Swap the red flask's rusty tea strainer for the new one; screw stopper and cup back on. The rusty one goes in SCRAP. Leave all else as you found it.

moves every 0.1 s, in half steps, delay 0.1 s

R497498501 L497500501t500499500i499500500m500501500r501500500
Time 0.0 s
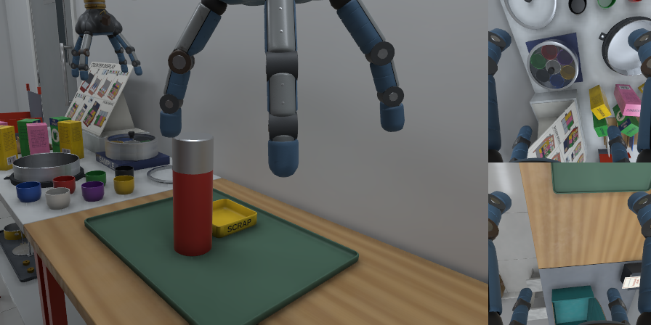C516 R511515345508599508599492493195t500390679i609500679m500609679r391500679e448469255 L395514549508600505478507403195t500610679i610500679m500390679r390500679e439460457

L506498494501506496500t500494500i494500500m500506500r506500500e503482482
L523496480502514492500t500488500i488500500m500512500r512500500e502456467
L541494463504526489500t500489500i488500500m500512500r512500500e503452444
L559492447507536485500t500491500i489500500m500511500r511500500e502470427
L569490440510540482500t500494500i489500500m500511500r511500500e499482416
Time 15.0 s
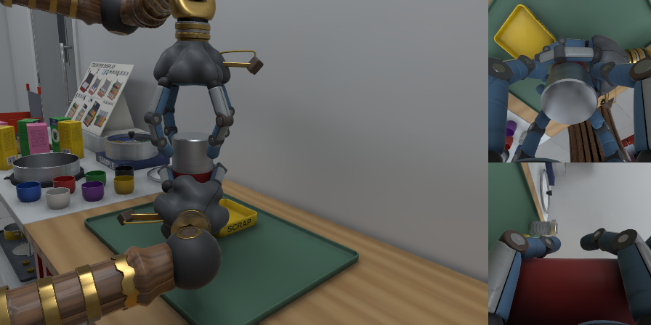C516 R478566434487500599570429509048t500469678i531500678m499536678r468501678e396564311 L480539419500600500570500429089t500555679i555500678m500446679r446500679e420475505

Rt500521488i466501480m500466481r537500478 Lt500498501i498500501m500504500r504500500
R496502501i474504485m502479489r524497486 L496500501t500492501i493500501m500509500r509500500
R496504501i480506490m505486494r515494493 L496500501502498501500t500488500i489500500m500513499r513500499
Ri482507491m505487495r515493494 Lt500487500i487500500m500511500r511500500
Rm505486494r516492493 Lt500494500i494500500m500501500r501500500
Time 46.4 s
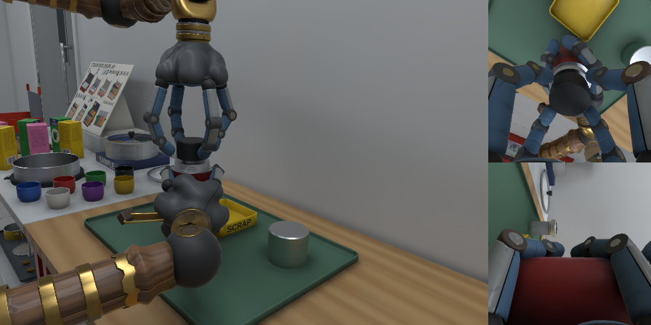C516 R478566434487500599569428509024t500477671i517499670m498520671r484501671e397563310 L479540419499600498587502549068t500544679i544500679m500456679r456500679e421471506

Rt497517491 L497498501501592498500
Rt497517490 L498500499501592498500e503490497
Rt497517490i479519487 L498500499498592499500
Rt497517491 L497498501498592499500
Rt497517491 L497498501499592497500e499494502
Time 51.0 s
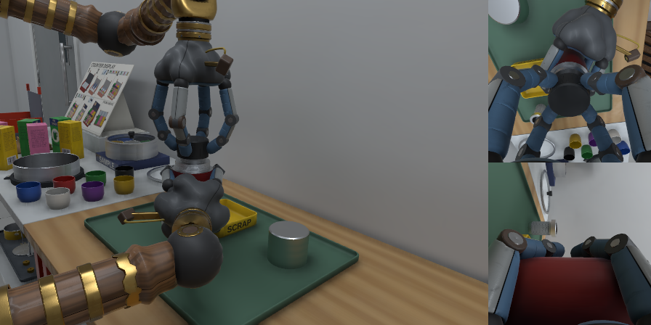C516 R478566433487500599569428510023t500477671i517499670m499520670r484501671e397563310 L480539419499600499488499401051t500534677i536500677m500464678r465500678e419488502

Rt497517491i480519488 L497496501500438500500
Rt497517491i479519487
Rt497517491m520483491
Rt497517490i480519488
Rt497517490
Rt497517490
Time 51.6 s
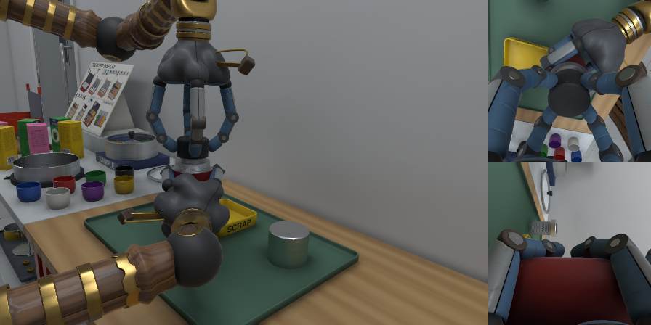C516 R478566433487500599569428510024t500477671i517499670m499520671r484501671e397563310 L480539419499600499524499403051t500534678i535499677m499464678r465501678e418492501

Rt497516491 L497494501
Rt497516491
Rt497516491
Rt497516491m519483490
Rt497516491
Rt497516491
Rt497516491 Lt500485493i478501489m500523489r523500489
Rt497516491m519484492 Lt500497499i496500499m500504499r504500499
Rt497516491 Lt500501500i501500500m500499500r499500500
Rt497516491 L498494499t500501500i501500500m500499500r499500500
Rt497516491 L498496499500516500500t500501499i501500499m500499499r499500499
Rt497516491 L497496501501554498500t500502499i502500499m500499499r499500499e505478506
Rt497516491 L497498501501586498500t500505500i505500500m501496500r495500500
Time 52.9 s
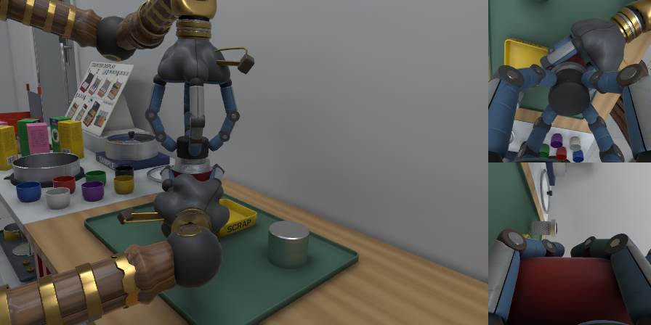C516 R478566433487500599569428509024t500477671i517499670m498520671r484501671e397563310 L480539419499600499519499402056t500537678i538499678m499461678r462501678e419491501

Rt497516491m520483490 L497498501500596500500t500506501i505500501m501495501r494499501
Rt497516491 L497500501498596499500e502480507
Rt497516491 L497500501498596499500i502501501
Rt497516491m519484491 L497498501501598498500e503478505
Rt497516491m519484492 L498498499501596498500
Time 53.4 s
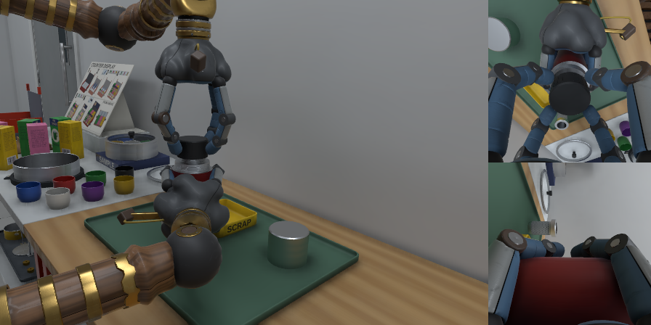C516 R478566433487500599569428509023t500477671i517499670m499520670r484501671e397564310 L480539419499600499437499422066t500543678i542499678m500457679r457500679e419485503

Rt497516491 L498498499498594499500i501500500e503480503
Rt497516491 L497500501498592499500
Rt497516491 L499498502500592500500
Rt497516491 L497498501500584500500e504482501
Rt497516491m520483490 L498498499500548500500
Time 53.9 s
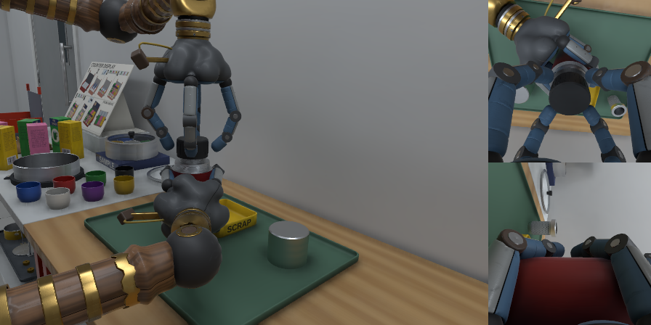C516 R478566433487500599569428509024t500477671i517499670m498520671r484501671e397563310 L480539419499600499400499502067t500543678i544500679m500457679r456500679e420480504

Rt497516491 L497498501500514500500
Rt497516491
Rt497516491m519484491
Rt497516491m519484492
Rt497516491
Rt497516491 L498500499
Rt497516491 L498502499
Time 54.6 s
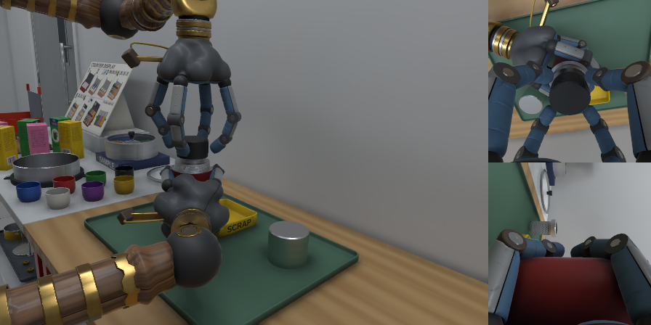C516 R478566433487500599569428509024t500477671i517499670m498520671r484501671e397563310 L480539419499600499403499523067t500543678i544500679m500457679r456500679e420478504

Rt497516491
Rt497516491m520483490
Rt497516491
Rt497516491 Lr501500500
Rt497516491m519484491 L497498501t500495500i494500500m500506500r506500500
Rt497516491m519484492 L495498503498498499500t500489500i489500500m500511500r512500500
Rt497516491 Lt500489500i489500500m500512500r512500500
Rt497516491 L497498501t500497499i495500498m500505498r506500498
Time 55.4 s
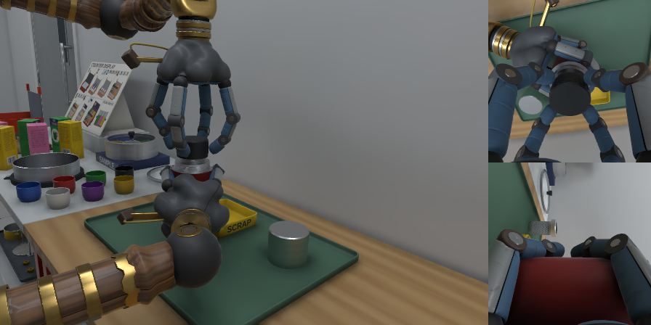C516 R478566433487500599569428509023t500477671i517499670m498520670r484501671e397563310 L479539419499600499403500522058t500538679i539500679m500461679r461500679e420478505

Rt497516491 L497498501500482500500t500490494i484500492m500518491r518500491
Rt497516491m520483491 L497500501500450500500t500480489i470500483m500531482r531500482
Rt497516491 L497498501500424500500t500476487i464499480m499537479r536500479e499514497
Rt497516491 L498496499500410500500t500476487i464499480r536500479
Rt497516491 L498496499499406502500m499536479e500516494
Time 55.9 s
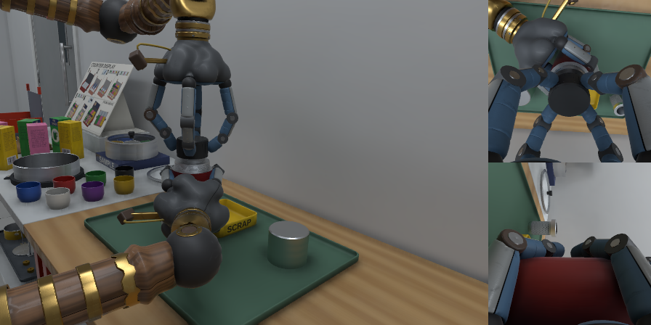C516 R478566434487500599569428509024t500477671i517499670m499520671r484501671e397564310 L479539419500600498401499489050t500535677i535501678m501465678r465500678e419480505

Rt497516491m519483490 L498496499499406502500r536501479
Rt497516491 L497494501500406500500
Rt497516491 L497494501500406500500e500516492
Rt497516491 L497492501499406502500
Rt497516491m520484492 L497492501499404502500e500516492
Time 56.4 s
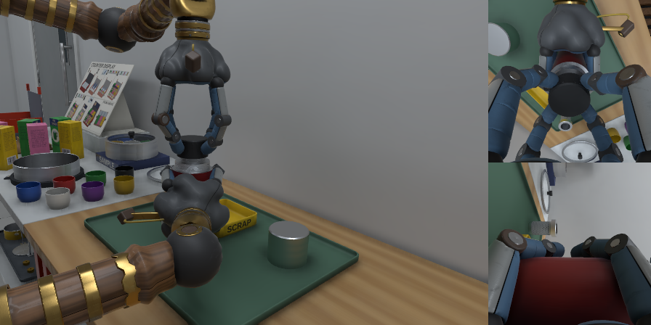C516 R478566434487501599569428510023t500477671i517499670m498520670r484501671e397564310 L480539419500600498447498415050t500534677i535500678m500465678r465500678e419486503

Rt497516491 L496496499501404503500e501516490
Rt497516491 L498496499502424501500
Rt497516491 L498498499500462500500
Rt497516491m519483490
Rt497516491
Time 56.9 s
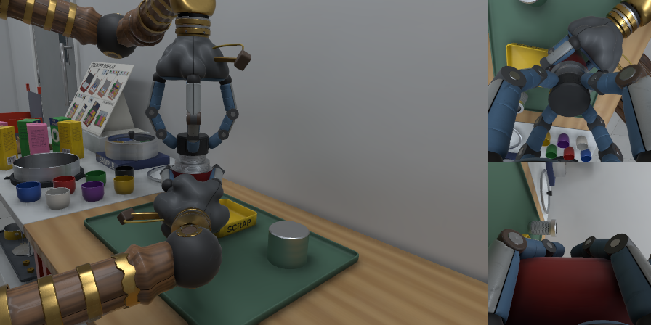C516 R478566433487500599569428509024t500477671i517499670m499520671r484501671e397563310 L480538419500600498516498401050t500534677i535500677m500465678r465500678e419490502

Rt497516491
Rt497516491m519484492 L497488501500504500500e503484503
Rt497516491 L497468503500508500500e507456511
Rt497516491 L484456512501518498500e500442527
Rt497516491m520483491 L458458529501534498500e484432552
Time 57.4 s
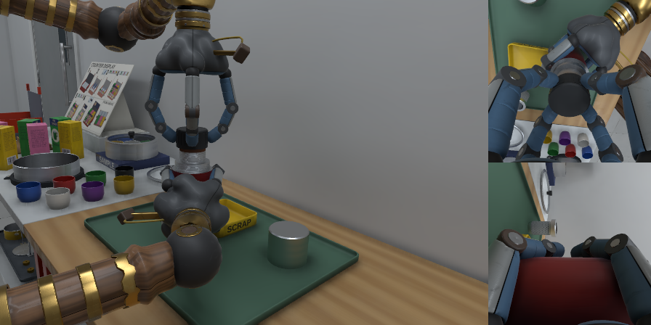C516 R478566433487500599569428509024t500477671i517499670m498520671r484501671e397563310 L479534420500600498512498401050t500534677i535500677m500465678r465500678e419485503

Rt497516491 L436480545500544500500e465454566
Rt497516491 L429512553500544500500e452492565
Rt497516491 L426540554500540500500e444526560
Rt497516491 L429554551499536502500e440534557
Rt497516491 L433560546501534503500
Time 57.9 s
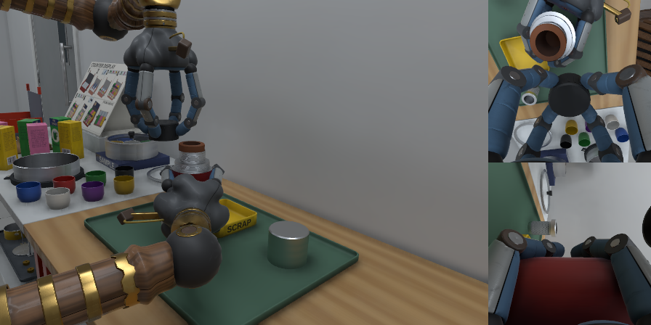C516 R478566434487500599569428509024t500477671i517499670m499520671r484501671e397564310 L462536432501600499473499404050t500534677i535500677m500465678r465500678e409478519

Rt497516491 L438566544502532501500
Rt497516491 L444574539500532500500
Rt497516491 L451580535500532500500e449532528
Rt497516491 L460586527502530501500e457528522
Rt497516491 L470590522502528501500e464532514
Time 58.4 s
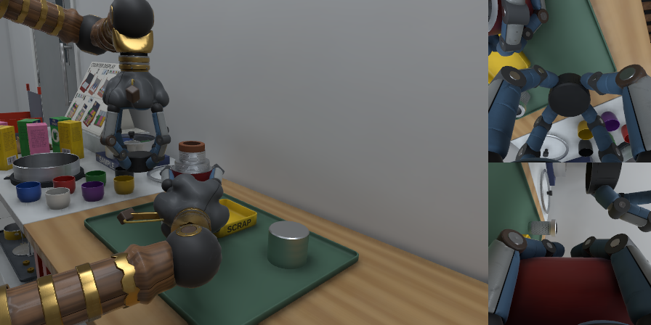C516 R478566434487500599569428509024t500477671i517499670m499520671r484501671e397564310 L447556443501600499445500417050t500534677i535500677m500465678r465500678e393488531

Rt497516491m519483490 L477594514500528500500
Rt497516491 L484594510500526500500e472554495
Rt497516491 L491586503500522500500
Rt497516491 L496566501500516500500
Rt497516491m519484492 L500544500500510500500m499536480r537499479
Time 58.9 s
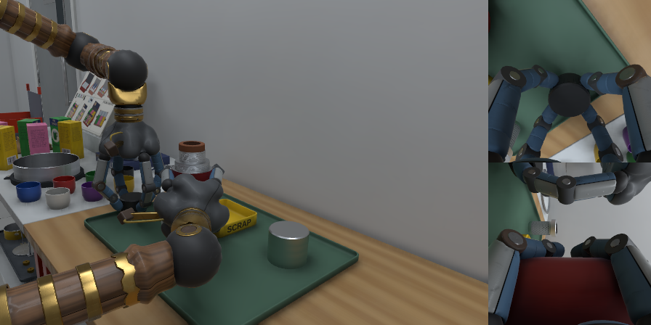C516 R478566434487501599569428509023t500477671i517499670m498520670r484501671e397564310 L443581446500600499427500432050t500534677i535500677m500465678r465500678e384500532

Rt497516491 L498528499
Rt497516491 L498516499
Rt497516491
Rt497516491
Rt497516491m520483490
